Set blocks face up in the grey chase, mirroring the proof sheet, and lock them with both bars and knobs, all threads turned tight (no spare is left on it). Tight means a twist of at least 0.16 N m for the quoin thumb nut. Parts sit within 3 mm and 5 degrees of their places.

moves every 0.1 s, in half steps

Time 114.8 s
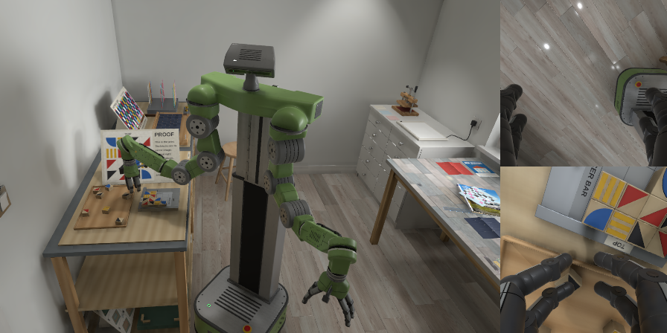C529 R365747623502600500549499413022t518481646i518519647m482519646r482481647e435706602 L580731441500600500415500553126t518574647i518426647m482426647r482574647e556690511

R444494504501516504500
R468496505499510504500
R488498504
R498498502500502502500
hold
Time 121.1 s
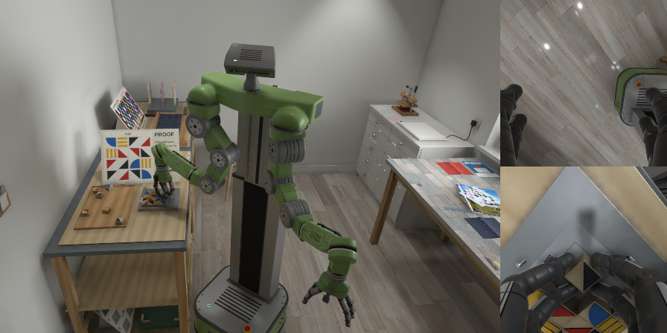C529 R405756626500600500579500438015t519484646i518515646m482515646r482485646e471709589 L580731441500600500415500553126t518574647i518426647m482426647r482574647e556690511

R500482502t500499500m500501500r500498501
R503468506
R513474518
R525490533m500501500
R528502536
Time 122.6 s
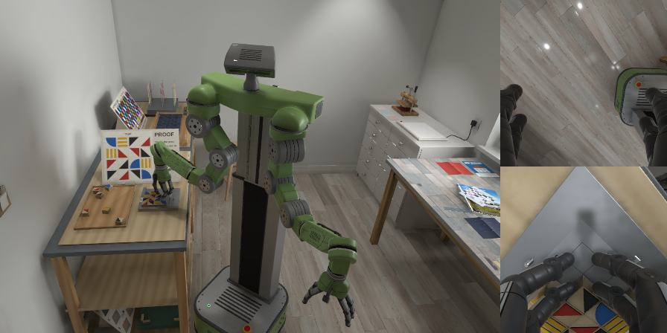C529 R404756627500600500579500438018t519483646i518517646m482517646r482483647e469709590 L580731441500600500415500553126t518574647i518426647m482426647r482574647e556690511

R503490508
R503478510t500498500i500503500m500502500r500498500
R492470501500506500500
R472472488500516500500
R439482473500530500500
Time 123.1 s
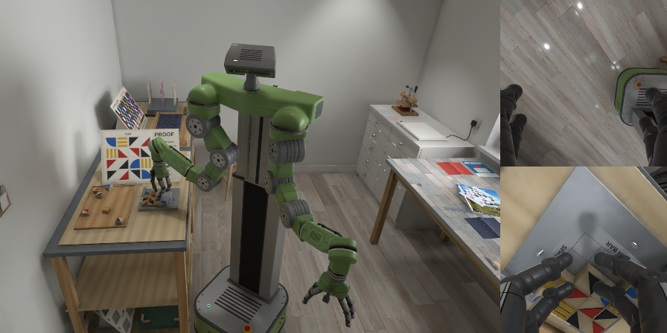C529 R400749626500600500573500431022t519481646i518519646m482518646r482481647e467707592 L580731441500600500415500553126t518574647i518426647m482426647r482574647e556690511

R411492459500544500500
R393496449500552500500
R385496444498556500500e408500522
R385496444498556500500e405494514
R387496444498556502500
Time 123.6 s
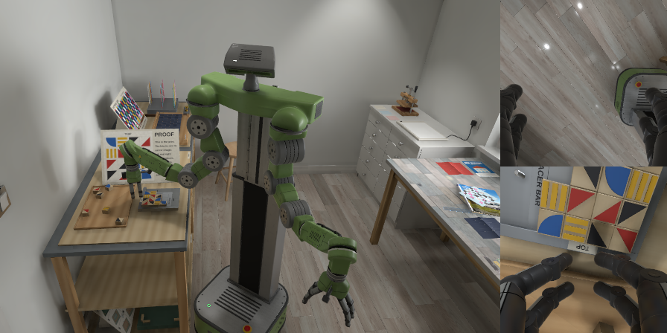C529 R371749611501600500531500405023t519481646i518519646m482519646r482481647e445708598 L580731441500600500415500553126t518574647i518426647m482426647r482574647e556690511

R387494444498556502500
R387492446498558502500
R387494446501558504500
R387494444501556504500
R389494444499556504500
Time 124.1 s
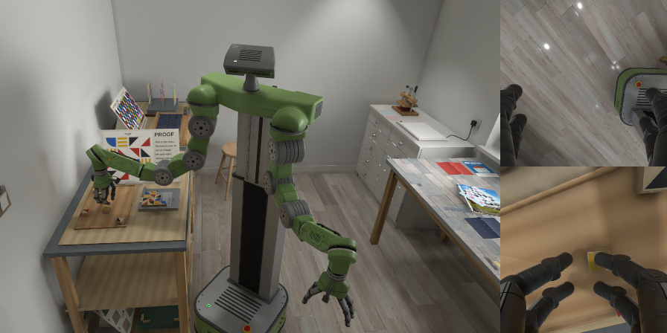C529 R339748595502600501478501402023t519481646i518519646m482519646r482481647e416704596 L580731441500600500415500553126t518574647i518426647m482426647r482574647e556690511

R393494447499554504500
R413494456499544504500
R435494469499532504500
R461496484499522504500
R478496491499512504500
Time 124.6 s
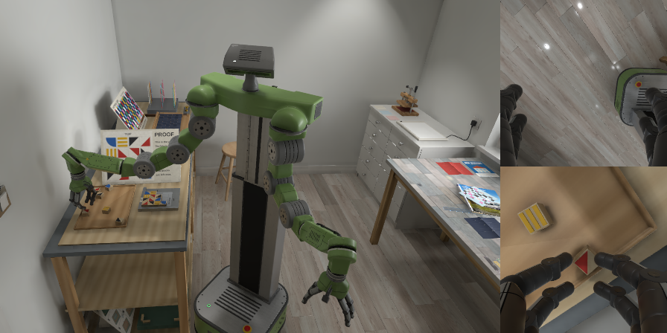C529 R321747586501600500448501415023t519481646i518519646m482519646r482481647e397692591 L580731441500600500415500553126t518574647i518426647m482426647r482574647e556690511

hold
R500498500
hold
hold
R502512500
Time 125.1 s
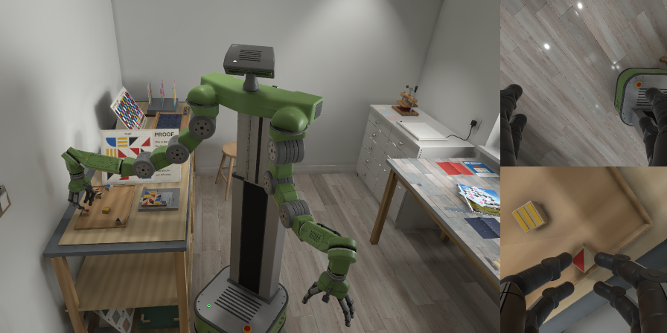C529 R320747586500600500447500415023t519481646i518519646m482519646r482481647e397692591 L580731441500600500415500553126t518574647i518426647m482426647r482574647e556690511

R502528500
R502534500
R502534500
R502530500
R502526500t500502500i500498500m500498500r500503500
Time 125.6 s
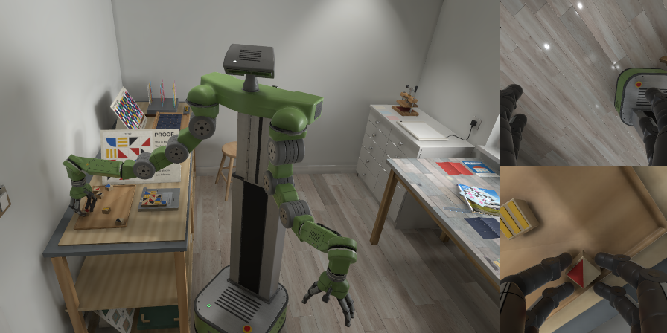C529 R320756585500600500447500415023t519481646i518519646m482519646r482481647e397693591 L580731441500600500415500553126t518574647i518426647m482426647r482574647e556690511

Rt500504500i500496500m500496500r500505500
R502502502t500504500r500505500
R502500502t500504501i500496501m500496501r500505500
Rt500504501i500496501m500496501r500505500
Rt500505500i500495500m500496500r500505500
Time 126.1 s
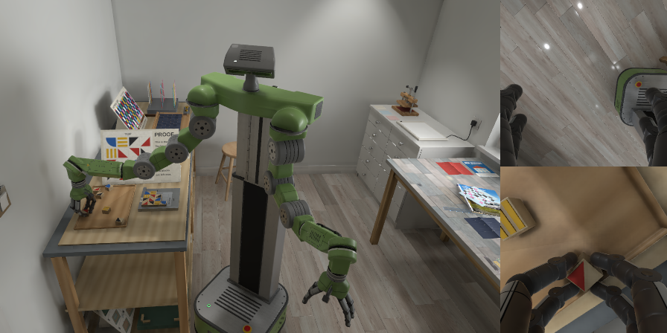C529 R320757585499600500447500415011t519487647i518514647m482514647r482488647e397693591 L580731441500600500415500553126t518574647i518426647m482426647r482574647e556690511

Rt500506500i500494500m500494500r500506500
Rt500502499i500498499m500498499r500502499
Rt499505497i500492496m500492497r500507496
Rt499509495i500486493m500487494r500513493
R502498502t500511495i500484493m500484493r500516493
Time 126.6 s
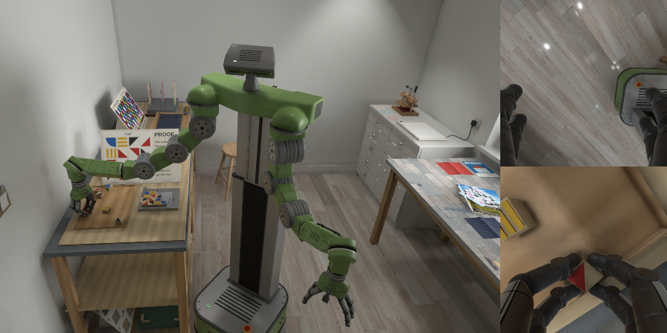C529 R320757585500600500447500415006t519490646i518512646m482512646r482490646e397693591 L580731441500600500415500553126t518574647i518426647m482426647r482574647e556690511

R502478502r500515494
R502456502i500486494
R509448505500498500500t499509496
R520452511500492500500r500515493
R545472528500478498500
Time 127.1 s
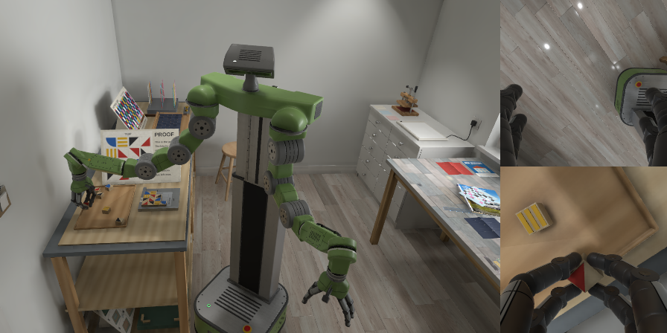C529 R323747587499600500452499412005t519491646i518511646m482512646r482491646e399694591 L580731441500600500415500553126t518574647i518426647m482426647r482574647e556690511

R569490542500466498500
R589500554500456498500
R600500560502450498500
R602500560502448498500
R602500562500448498500
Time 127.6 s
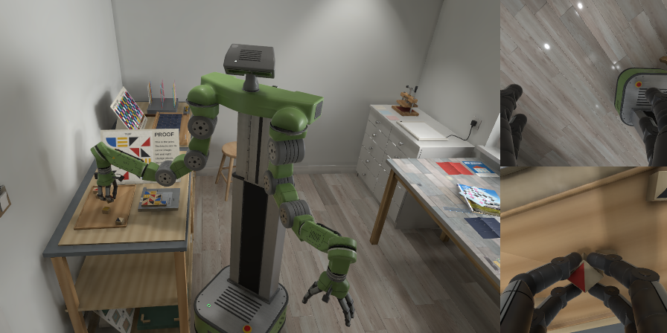C529 R347747602499600500493500400005t519491646i518511646m482512646r482491646e419706597 L580731441500600500415500553126t518574647i518426647m482426647r482574647e556690511

R604500561500448498500
R602502562502448498500
R602502562502446498500
R602502562501448496500
R604502563501448496500
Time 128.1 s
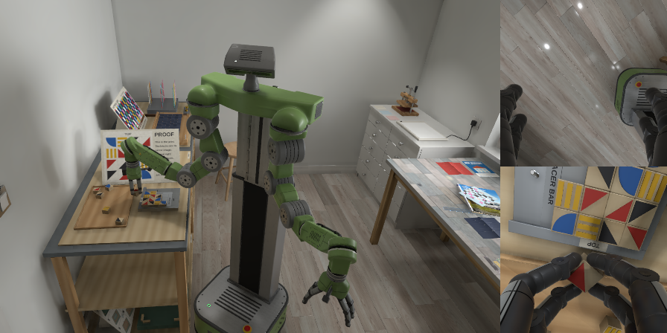C529 R375747618499600499541500409004t519491646i518511646m482512646r482491646e444708599 L580731441500600500415500553126t518574647i518426647m482426647r482574647e556690511

R602502564502448498500
R598500560502450498500
R593500557502452498500
R575502545502460498500
R553502533502472498500
